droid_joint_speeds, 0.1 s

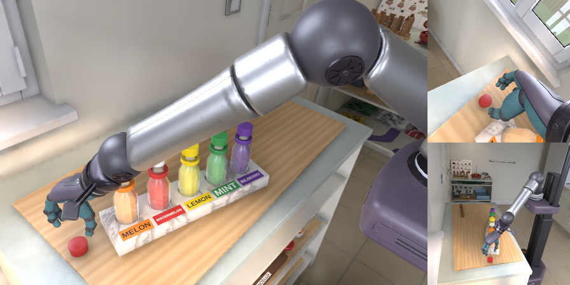R joints -57 65 -19 68 -5 14 35, 564 484 930, 2 2 -100, 92 40 3, 54, tips 15 13 125, 23 82 125, 6 82 125, -10 40 65, -21 39 59. Torso joints 791. Base. Camera 86 649 1491, 51 -62 -60, -73 -68 7

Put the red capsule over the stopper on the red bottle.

[-0.01, 0.10, -0.02, -0.03, 0.01, -0.07, 0.04, 0.52, 0.000, 0.000, 0.000, 0.000, 0.000, 0.000, 0.000, 0.000, 0.000, 0.000, 0.000, 0.000, 0.000, 0.000, 0.000, 0.000, 0.000, 0.000, 0.00]
